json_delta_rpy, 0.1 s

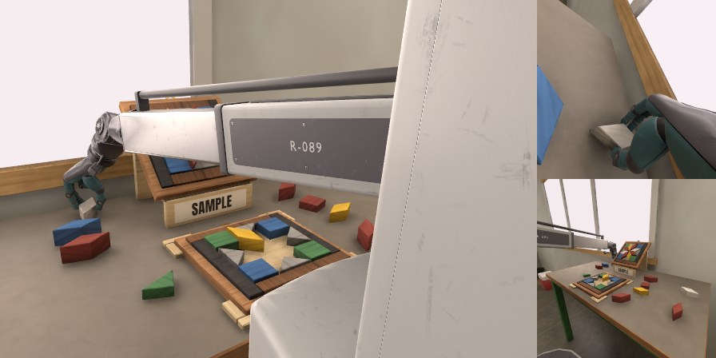R 850 349 871, 17 -12 -98, 56 83 0, 38, tips 15 20 122, 24 75 123, 6 72 123, -8 31 78, -18 32 70. Base. Camera -146 326 1281, 85 -39 -34, -40 -91 5

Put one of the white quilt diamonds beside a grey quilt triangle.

{"arm": {"grip": 0.40, "thumb": {"thumb_x": 0.1, "thumb_y": -8.4, "thumb_z": -0.9}, "index": {"index_x": 0.0, "index_y": 1.5, "index_z": -1.0}, "middle": {"middle_x": 0.0, "middle_y": 1.6, "middle_z": -0.9}}}
